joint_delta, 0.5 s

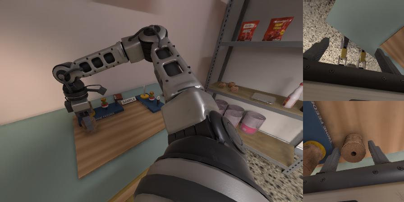R joints -48 137 42 97 -61 72 -24, 460 -264 56, 0 0 -100, -87 49 0, 67. L joints 146 15 -122 72 -36 98 -135, 429 91 287, 0 0 -100, 0 -100 0, 110. Torso joints 249. Base. Head -65 30. Camera 79 -82 347, 37 -78 -50, -90 -43 0

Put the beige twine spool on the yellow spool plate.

R494500496503495489502472 B500500500
